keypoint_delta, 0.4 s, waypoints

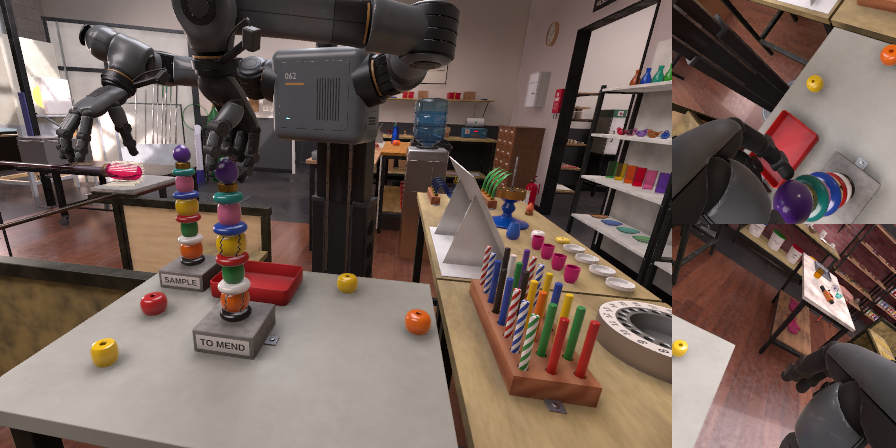R -473 93 729, 0 100 0, -43 0 -90, 96, tips 17 -13 122, 29 106 123, 6 107 125, -18 107 121. L -172 89 553, -23 91 -34, -36 -40 -84, 28, tips 16 -16 124, 26 -77 125, 6 -44 75, -13 -41 66. Camera 401, 1 31 95, 100 -3 0

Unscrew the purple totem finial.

R500500500500500500501500500 L521500478441499560489502530t500501500i500500500m500500500r500500499
